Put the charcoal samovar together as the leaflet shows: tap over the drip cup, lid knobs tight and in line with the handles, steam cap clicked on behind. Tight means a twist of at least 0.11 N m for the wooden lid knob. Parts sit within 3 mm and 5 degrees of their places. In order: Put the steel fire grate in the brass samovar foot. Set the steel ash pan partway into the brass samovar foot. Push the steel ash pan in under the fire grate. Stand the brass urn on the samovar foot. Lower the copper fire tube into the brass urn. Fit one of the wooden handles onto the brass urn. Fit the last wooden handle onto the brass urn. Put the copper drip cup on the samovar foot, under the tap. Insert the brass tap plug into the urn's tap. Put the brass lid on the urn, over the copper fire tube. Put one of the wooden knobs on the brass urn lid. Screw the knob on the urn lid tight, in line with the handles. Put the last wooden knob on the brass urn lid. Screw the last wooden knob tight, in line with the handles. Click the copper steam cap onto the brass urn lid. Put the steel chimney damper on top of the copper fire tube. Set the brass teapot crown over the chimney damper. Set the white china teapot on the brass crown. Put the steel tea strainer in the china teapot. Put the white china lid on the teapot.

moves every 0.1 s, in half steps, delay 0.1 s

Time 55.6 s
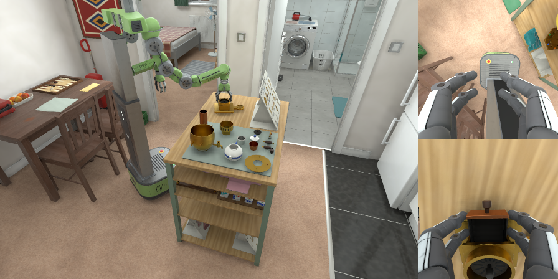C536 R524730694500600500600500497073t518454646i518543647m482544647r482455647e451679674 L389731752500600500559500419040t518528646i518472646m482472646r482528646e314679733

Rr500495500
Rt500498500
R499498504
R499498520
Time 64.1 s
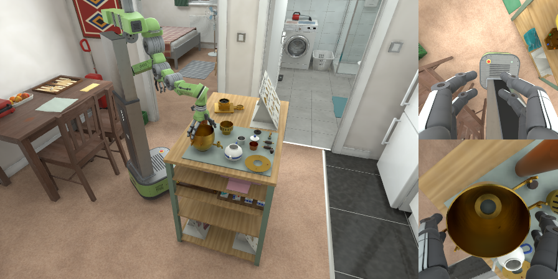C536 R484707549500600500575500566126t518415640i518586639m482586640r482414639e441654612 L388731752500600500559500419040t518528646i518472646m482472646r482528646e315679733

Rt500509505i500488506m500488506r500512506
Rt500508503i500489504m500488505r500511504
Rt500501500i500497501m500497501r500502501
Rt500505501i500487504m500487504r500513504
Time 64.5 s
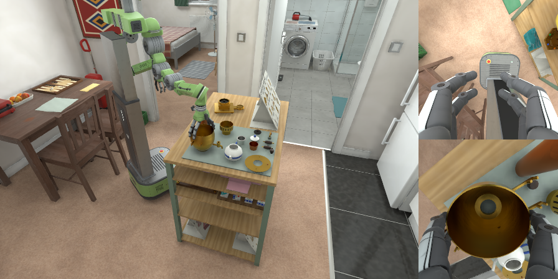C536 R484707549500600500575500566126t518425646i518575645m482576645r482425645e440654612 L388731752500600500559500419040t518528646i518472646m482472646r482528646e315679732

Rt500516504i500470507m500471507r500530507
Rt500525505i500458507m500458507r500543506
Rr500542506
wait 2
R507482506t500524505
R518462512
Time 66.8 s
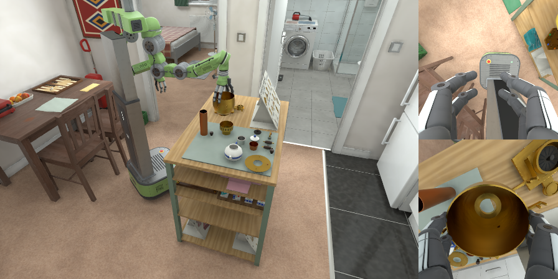C536 R520684619503600498563500578126t519426645i518573646m482574646r482427646e451649644 L389731752500600500559500419040t518528646i518472646m482472646r482528646e314678733

R508496619500492500500
R508498619500492500500
R507496619501492502500
R505494618501492502500
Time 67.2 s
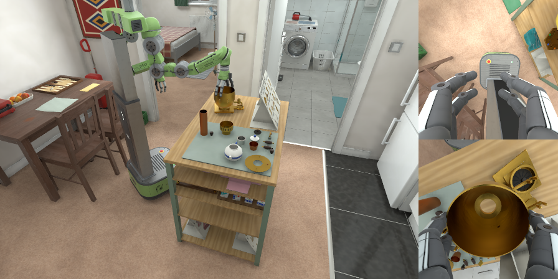C536 R522685643502600497558501581126t519426645i518573646m482574646r482427646e450650654 L389731752500600500559500419040t518528646i518472646m482472646r482528646e314678733

R503494616504492501500
R503494610504492499500
R500494593504492499500t499527505i501462506m501464506r501541506
R499496574
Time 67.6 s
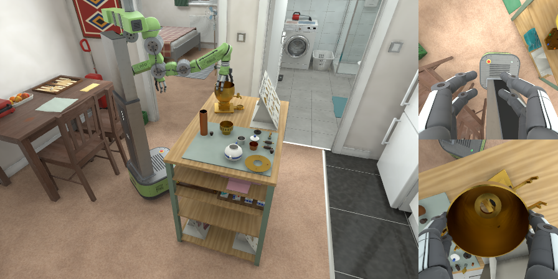C536 R524685667500600499554501584126t519426645i518573646m482574646r482427646e451650663 L389731752500600500559500419040t518528646i518472646m482472646r482528646e314678733

R497504547
R498508524502498499500
R498504508
hold
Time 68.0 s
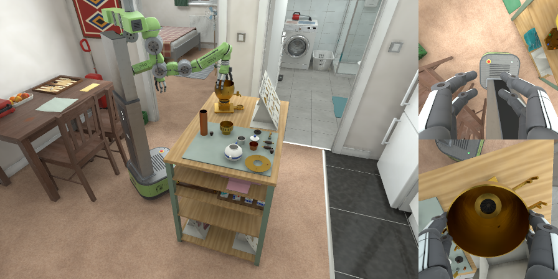C536 R524688676500600500552500585126t519426645i518573646m482574645r482427646e452652667 L389731752500600500559500419040t518528646i518472646m482472646r482528646e314678733

R496492499
hold
hold
hold
hold
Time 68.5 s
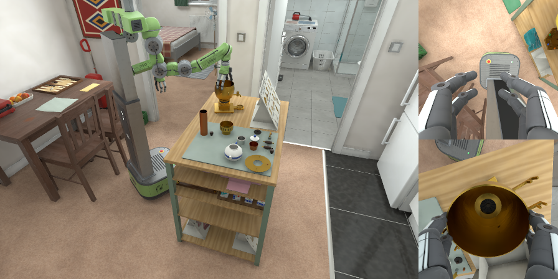C536 R524688675500600500552500585126t519426645i518573646m482574645r482427646e452653667 L389731752500600500559500419040t518528646i518472646m482472646r482528646e314678733

hold
R494490499
hold
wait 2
R498498501499500498500t499528506i501462506m501464507r501541506
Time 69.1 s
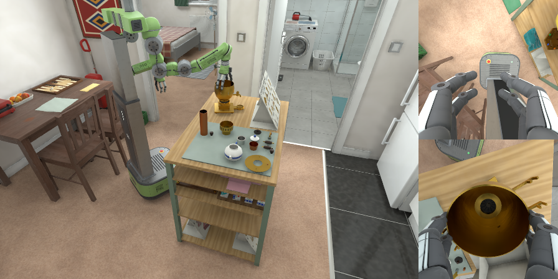C536 R524687675500600500552500585126t519426645i518573646m482574645r482427646e452652667 L389731752500600500559500419040t518528646i518472646m482472646r482528646e314678733

R498502501
R496502501499498498500
R496500501e498500500
Re500498500
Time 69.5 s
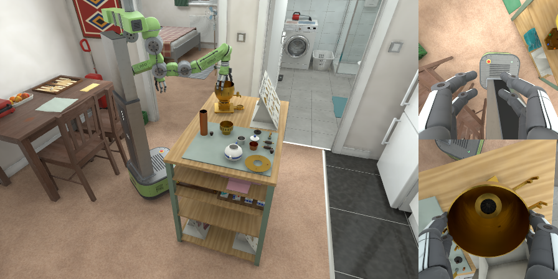C536 R524689675501600499551500586126t519427646i518574646m482575645r482428646e452654667 L389731752500600500559500419040t518528646i518472646m482472646r482528646e314678733

hold
hold
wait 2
Re500494500
R498494501500502498500
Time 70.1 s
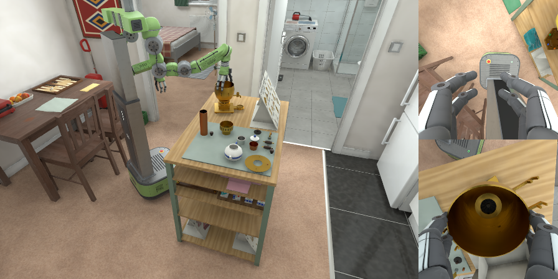C536 R524689675500600499551500586126t519427646i518574646m482575645r482428646e452654667 L389731752500600500559500419040t518528646i518472646m482472646r482528646e314678733

R498500501e498498500
R496510501e498504500
R496514501i501462506m501464506r501540505e496506499
R496512501e498508500
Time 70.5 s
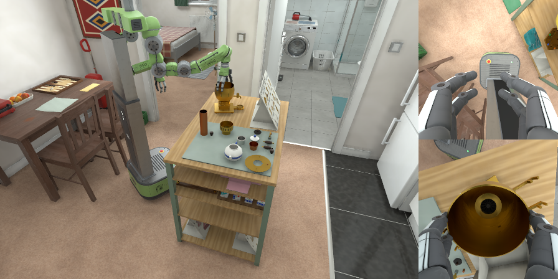C536 R524692675500600500552500585126t519427646i518574646m482575645r482428646e451654667 L389731752500600500559500419040t518528646i518472646m482472646r482528646e314677733

R496504501e500504500
Re500502500
Ri501462507m501464507r501540506
R498498500i501462507m501464507r501539506
Ri501462507m501464507r501539506
Rt499528505i501461506m501464506r501539505
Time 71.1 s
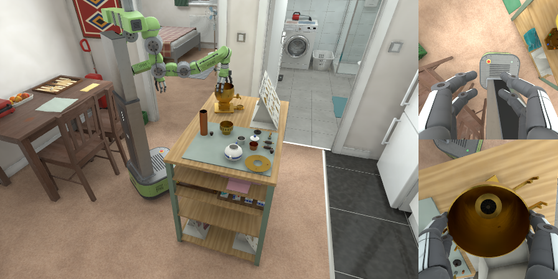C536 R524693675501600499552500585126t519427646i518574646m482575645r482428646e451655667 L389731752500600500559500419040t518528646i518472646m482472646r482528646e314678733

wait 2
R498494500
hold
Ri501461507m501464507r501539506
Ri501461507m501464507r501539506
R496492499i501461507m501464507r501539506
Ri501461507m501464507r501539506
Ri501461506m501464506r501539505
Ri501461506m501464506r501539505
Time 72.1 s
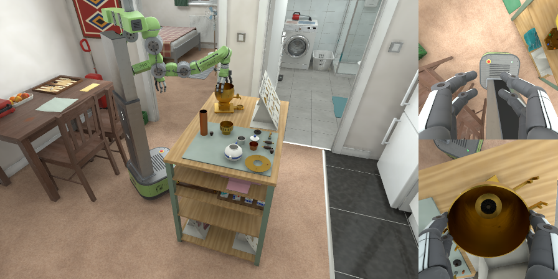C536 R524693675501600500552500585126t519427646i518574646m482575645r482428647e451655667 L389731752500600500559500419040t518528646i518472646m482472646r482528646e314678733

R498498501t499520505i501473507m501475507r501527506
Rt500506502i500492503m500493503r500508503
R496498501500500500500t500499500i500501500m500501500r500499500
Rt500499500i500501500m500501500r500499500
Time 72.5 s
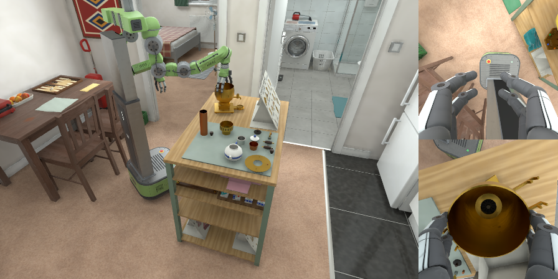C536 R524693675501600499552500585126t519426646i518575645m482576645r482427646e451655667 L388731752500600500559500419040t518528646i518472646m482472646r482528646e314678733

Rt500499500i500501500m500501500r500499500
Rt500498500i500501500m500501500r500499500
Rt500494497i500505497m500504497r500495497
Rt500490494i500510493m500509494r500489492
Rt500490493i500510493m500510494r500487492
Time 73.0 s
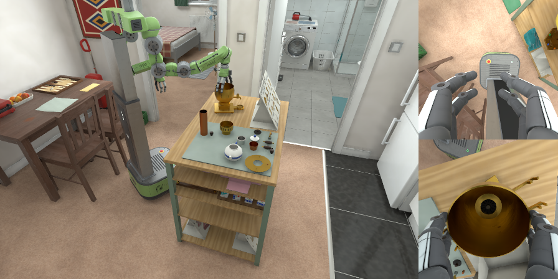C536 R524693676501600500552500585126t519422645i518579644m482579644r482423645e451655667 L389731752500600500559500419040t518528646i518472646m482472646r482528646e314678733

Rm500507495r500492494
Ri500503498m500503498r500496498
Rm500500499
hold
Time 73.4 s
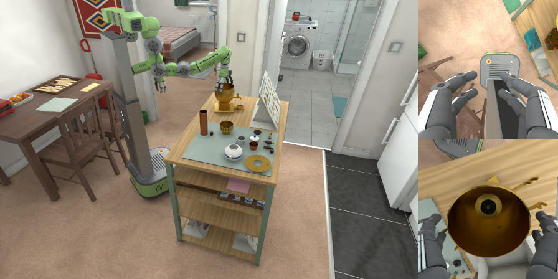C536 R524693676501600500552500585126t519412638i518588638m482588638r482412638e451655667 L389731752500600500559500419040t518528646i518472646m482472646r482528646e314678733

hold
R498494500r500501500
R498478500
R499464498t500503502i500496502m500499501r500505503e500464500 Le500502500
R496464489500498500500t500509506i500491506m500493505r500510506e497460495 Le500504500
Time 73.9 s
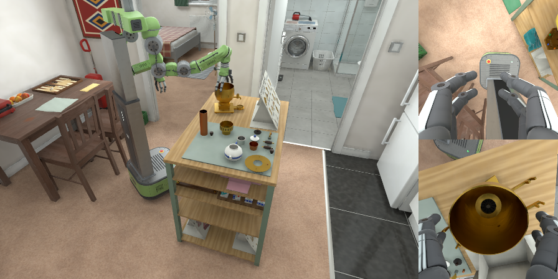C536 R524690675501600500552500585126t519413638i518588638m482587638r482413638e451652667 L389731752500600500559500419040t518528646i518472646m482472646r482528646e314678733

R496470472500498498500t500511507i500488507m500490507r500511507e492468490 Le500504500
R495482445501496496500t500511507i500489507m500489507r500511506
R494488421499494496500t500509504i500489504m500489505r500510504
R493496402499494496500t500507502i500489502m500489503r500510502
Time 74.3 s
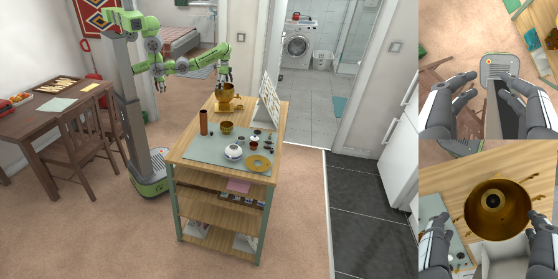C536 R523686668503600500550499587126t519425646i518576645m482577645r482425645e449648665 L389731752500600500559500419040t518528646i518472646m482472646r482528646e314678733

R492498395499492496500t500506500i500489500m500490501r500511500
R491502401499492498500t500505500i500488500m500488501r500512500
R491504409497494497500t500505500i500488500m500488500r500511500
R491508416497494497500t500508500i500488500m500488500r500512500
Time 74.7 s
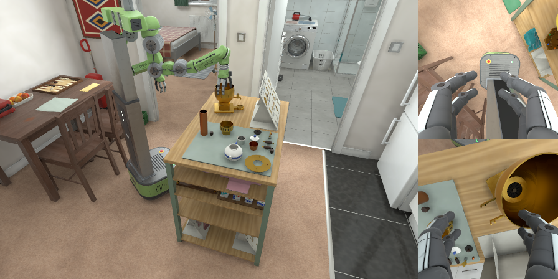C536 R522686647505600500545498589112t519433647i518561646m482563647r482440647e447648657 L389731752500600500559500419040t518528646i518472646m482472646r482528646e315679733

R489510419497494497500t500509500i500488500m500489500r500512500
R490510422497494497500t500509500i500488500m500488500r500512500
R490512430494494499500t500508500i500488500m500488500r500512500
R492510447496496499500t500509500i500495500m500489500r500505500
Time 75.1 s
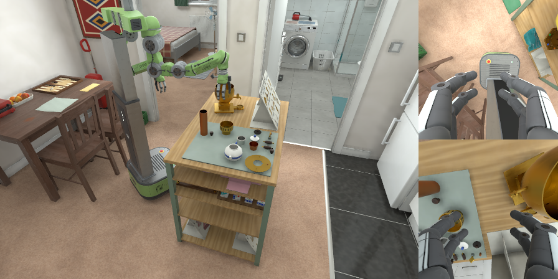C536 R521688630507600498541499591086t519444647i518546646m482548647r482454647e446650651 L389731752500600500559500419040t518528646i518472646m482472646r482528646e315679733

R492508463496496499500t500509500i500495500m500495500r500505500
R494502480t500510500m500496500
Rt500510500
Rt500504500i500489499m500488499r500511499
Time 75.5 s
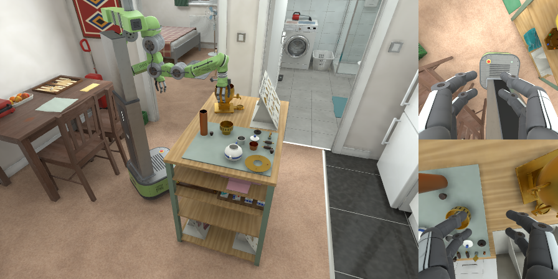C536 R520690623507600497539500592066t519458647i518539647m482540647r482460647e446651649 L389731752500600500559500419040t518528646i518472646m482472646r482528646e315679733

Ri500499500m500499500r500501500
Rt500505499i500496500m500496500r500504500
Rt500502499i500505500m500505500r500496500
R498494501t500501500 L498494500
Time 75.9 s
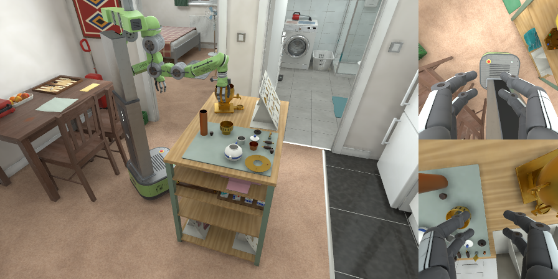C536 R520690624507600496539500592058t519462647i518535646m482535647r482465646e446651649 L389731752500600500559500419040t518528646i518472646m482472646r482528646e315679733

R498480501e498474500 L498480501e500476500
R498462501r500498500e498456500 L498464501e499458498
R498450501e498448500 L498454501e500446500
R496454501e500454500 L498456500e498454500
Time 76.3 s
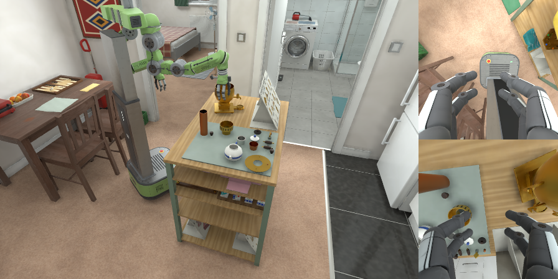C536 R520684624507600496539500592062t519461647i518539646m482539646r482462646e445646649 L389726752500600500559500419040t518528646i518472646m482472646r482528646e315674733

R498462500e500466500 L498464500e500464500
R498480500e500482500 L498480501e500482500
Le500496500
hold
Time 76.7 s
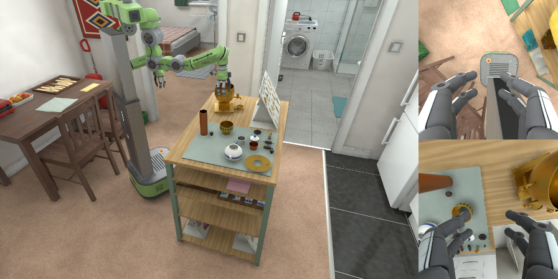C536 R520678624507600496539500592062t519461647i518539646m482539646r482461646e445639649 L388720752500600500559500419040t518528646i518472646m482472646r482528646e314667733

hold
hold
hold
B495498502
B486494507
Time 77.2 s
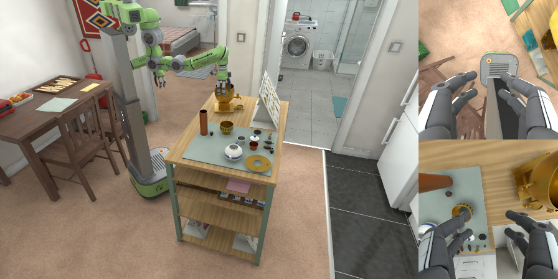C536 R520678624507600496539500592062t519461647i518539646m482539646r482461646e445639649 L389720752500600500559500419040t518528646i518472646m482472646r482528646e315667733

B474488514
B462483520
B452478525
B445474529
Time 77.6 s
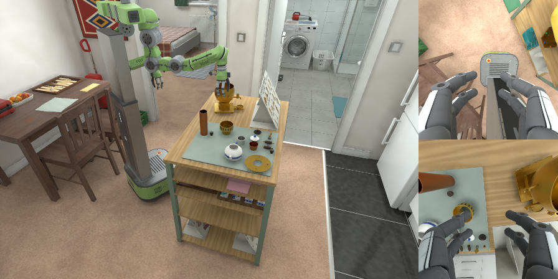C536 R518678622507600496536501593062t519461647i518539646m482539646r482461646e441639643 L382720745500600499562500422040t518528646i518472646m482472646r482528646e307667722

B441472532
L502500499 B439471532
B441472532
B444473530
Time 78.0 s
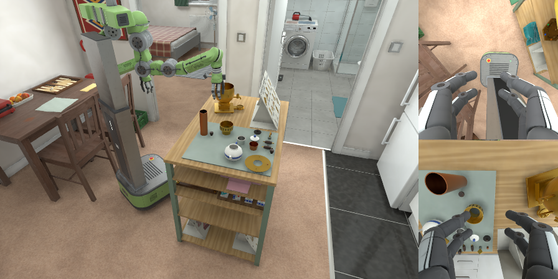C536 R510678610508600497528500596062t519461647i518539646m482539646r482461646e433639627 L364720722500600500569500427040t518528646i518472646m482472646r482528646e293667694

B450477527
B458481522
B468486517
B480491511
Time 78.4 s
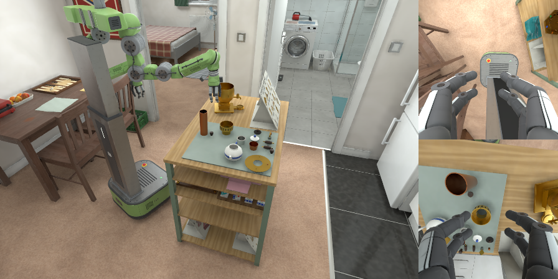C536 R505678601508600498520500598062t519461647i518539646m482539646r482461646e427639612 L351720701500600500574500433040t518528646i518472646m482472646r482528646e282667668

R502500511 B492496505
hold
hold
hold
